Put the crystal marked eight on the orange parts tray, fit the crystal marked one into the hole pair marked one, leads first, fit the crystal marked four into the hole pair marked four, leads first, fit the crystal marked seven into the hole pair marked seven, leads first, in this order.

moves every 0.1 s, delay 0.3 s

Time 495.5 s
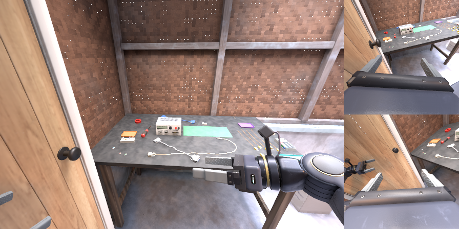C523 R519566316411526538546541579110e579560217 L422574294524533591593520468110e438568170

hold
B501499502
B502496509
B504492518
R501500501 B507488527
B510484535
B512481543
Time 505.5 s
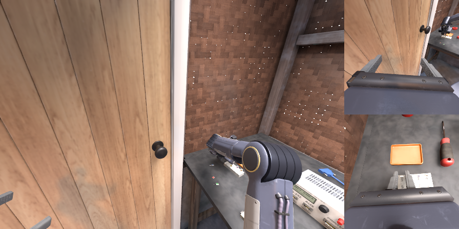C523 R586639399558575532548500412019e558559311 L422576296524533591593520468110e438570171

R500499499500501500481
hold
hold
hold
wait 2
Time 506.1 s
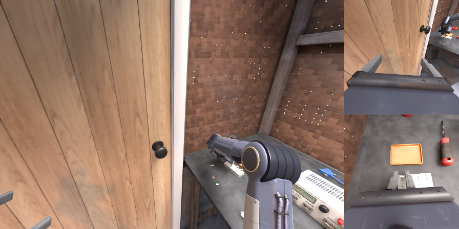C523 R586639399558575531547500412019e558559311 L422576296524533591593520468110e438570171

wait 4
R500496499
R500492499
R500488499
R502486500500499501500
R509487503499499502500
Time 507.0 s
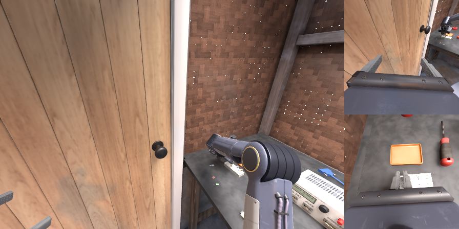C523 R586638399558575531547500412008e558559311 L422576296524533591593520468110e438570171

R519491506498500504500
R532496510496501507500
R542499513495500509500
R545500515495500510500
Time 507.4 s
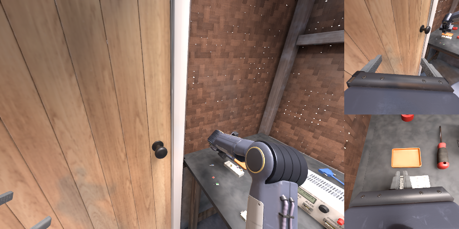C523 R587633400557576531548500412008e559558309 L422576296524533591593520468110e438570171

R543501514495500510500
R535504512496500508500
R524507508498500506500
R513508504499500503500
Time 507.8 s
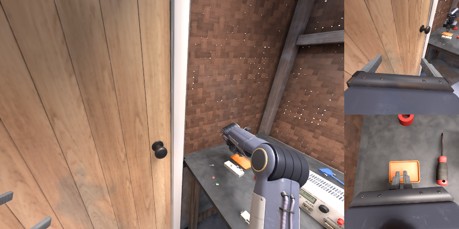C523 R603632405547584525547500412008e567564315 L422576296524533591593520468110e438570171

R504508500
R500504499
hold
hold
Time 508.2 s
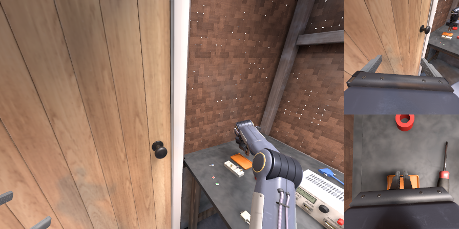C523 R615635409539590521547500412008e573574321 L422576296524533591593520468110e438570171

hold
hold
hold
R499499499
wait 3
R496498496
R492498491
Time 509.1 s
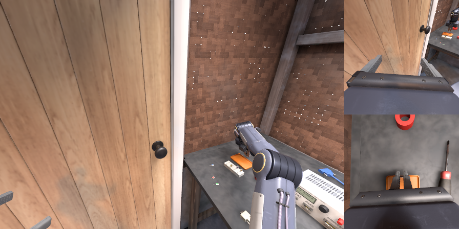C523 R615637409539590521547500412008e574574321 L422576296524533591593520468110e438570171

R486499484
R483499479
R485499482
R489499487
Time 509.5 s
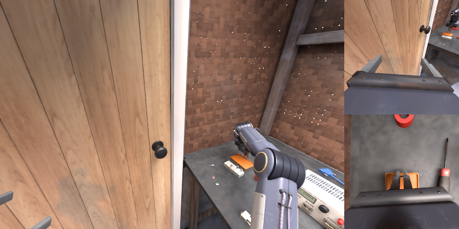C523 R612637407539590521547500412008e573572319 L422576296524533591593520468110e438570171

hold
R498499498
hold
hold
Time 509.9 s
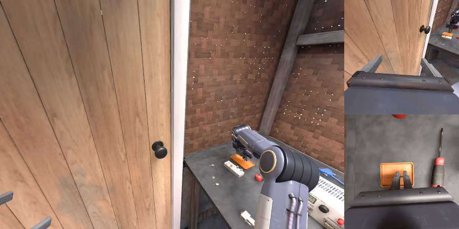C523 R607637400539590521547500412008e572565313 L422576296524533591593520468110e438570171

R501499502
R502499505
R504499509
R505499512
R504499510500500499500
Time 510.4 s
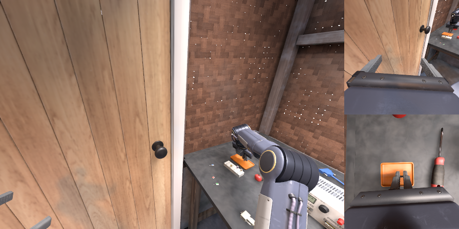C523 R607637401539590521547500412008e572565313 L422576296524533591593520468110e438570171

R503500507
R502499503
hold
hold
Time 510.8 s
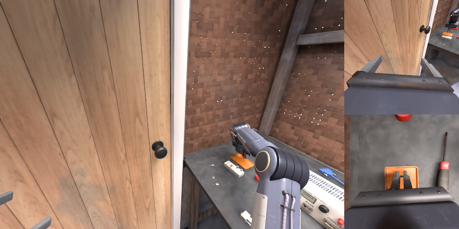C523 R608637405540589521547499412008e572569317 L422576296524533591593520468110e438570171

hold
R500501499
R500503499
R500504499
R500504499
R500503499
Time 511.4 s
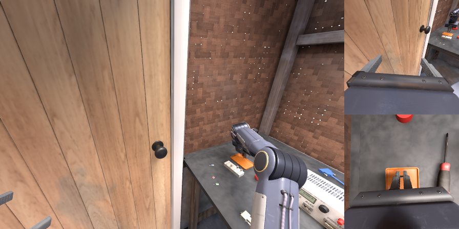C523 R609637406540589521547500412008e572570318 L422576296524533591593520468110e438570171

R500502500
R500502500
hold
hold
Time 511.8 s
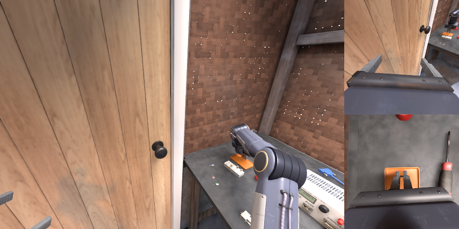C523 R609639406540589521547499412008e572570318 L422576296524533591593520468110e438570171

R500500499500500500510
R500500499500500500506
hold
hold
hold
